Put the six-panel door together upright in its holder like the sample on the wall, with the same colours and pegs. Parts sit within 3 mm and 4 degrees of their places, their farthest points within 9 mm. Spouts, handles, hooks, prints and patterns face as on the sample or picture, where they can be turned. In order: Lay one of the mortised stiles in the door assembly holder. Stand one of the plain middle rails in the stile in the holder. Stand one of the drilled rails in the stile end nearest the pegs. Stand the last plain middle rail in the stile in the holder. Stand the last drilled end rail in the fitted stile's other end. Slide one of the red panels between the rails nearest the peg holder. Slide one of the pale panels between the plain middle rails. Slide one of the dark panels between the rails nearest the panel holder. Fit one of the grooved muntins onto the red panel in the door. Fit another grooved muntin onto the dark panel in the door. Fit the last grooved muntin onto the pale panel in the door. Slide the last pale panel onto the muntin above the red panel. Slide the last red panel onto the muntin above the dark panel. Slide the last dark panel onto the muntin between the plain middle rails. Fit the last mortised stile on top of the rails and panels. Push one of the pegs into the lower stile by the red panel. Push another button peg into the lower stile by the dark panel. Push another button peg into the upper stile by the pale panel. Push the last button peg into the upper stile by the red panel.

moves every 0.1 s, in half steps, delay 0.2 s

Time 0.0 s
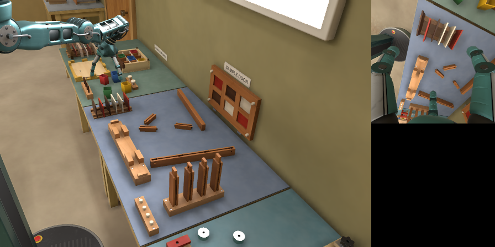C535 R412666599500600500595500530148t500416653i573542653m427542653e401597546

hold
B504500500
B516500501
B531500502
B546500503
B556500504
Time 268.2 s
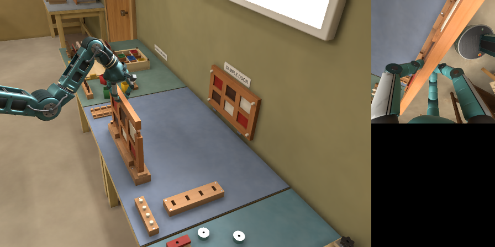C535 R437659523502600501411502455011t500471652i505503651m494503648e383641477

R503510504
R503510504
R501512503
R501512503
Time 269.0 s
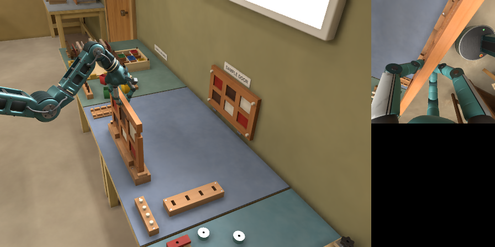C535 R438663524503600501411503455011t500471652i505503651m494503648e382642477

hold
R499508502
hold
hold
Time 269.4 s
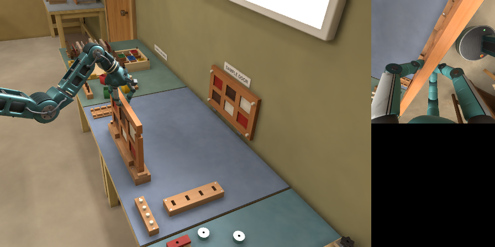C535 R438664524503600501411503455011t500471652i505503651m495503648e382643476

R500510500
R501516498
R499522497
R498524499
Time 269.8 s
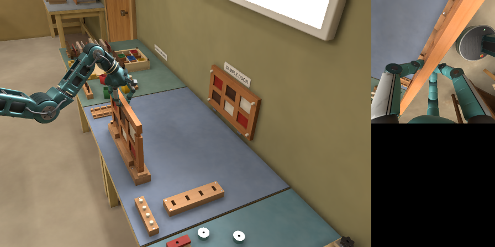C535 R438665524503600501411503455011t500471652i505503651m495503648e381643476

R496526503m524486480
R498532504
R498536504
R498534504
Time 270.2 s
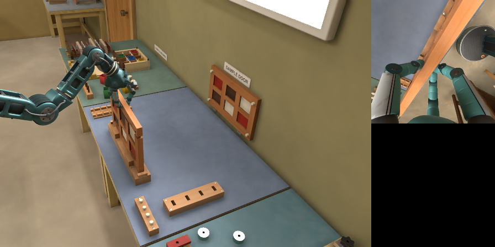C535 R438666523504600502411504455011t500471652i505503651m495503648e381644475

hold
R498522504
hold
hold
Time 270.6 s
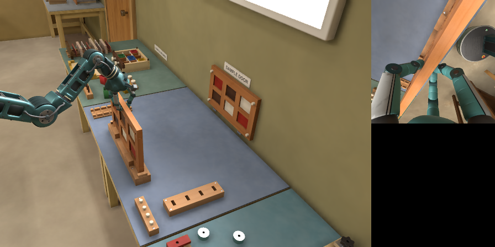C535 R438669524504600502411504455011t500470652i505503651m495503648e380646475

R499514502t500522491i477487482m519489486
R499510502t500508498i492495495m507496496
R499504502t500499500i501500500m499500500
R499496502t500499500
R499488502t500499500i501501500m499501500
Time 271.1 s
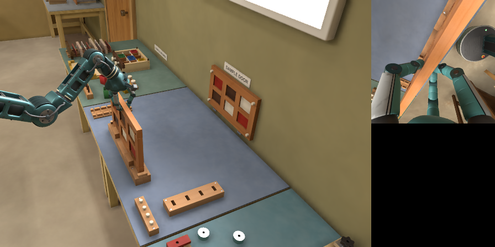C535 R438669524504600501411504455012t500470652i506503651m494503648e380646475

R500476500t500499499i501501499m499501499
R502458496500502500500t500495499i506503499m493504500
R507446490500506500500t500488500i518510500m479512503
R524444474501518503500t500483500i528516500m474515503
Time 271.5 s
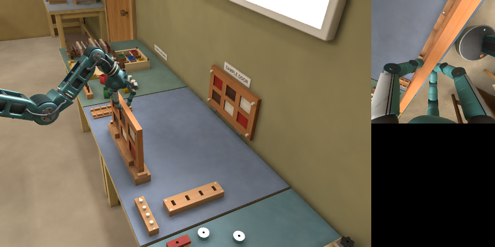C535 R438666524503600501411503455017t500467652i508505651m492505648e381644476

R541452454500530504500t500488500i523513501m479512503
R559464431499542506500t500496500i514508501
R567478420500548509500t500502500
R571490412500550509500t500504501
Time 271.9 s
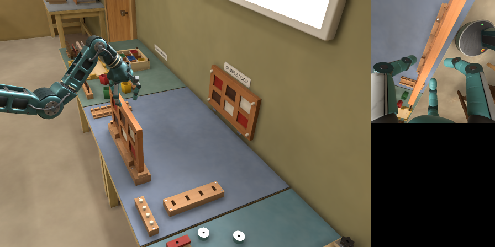C535 R443656517501600501405501469065t500451652i532519652m468518652e386638476

R571502412499548506500t500505500
R569512412498546504500t500505500
R566524412499544502500t500505500
R561538414499540502500t500503500
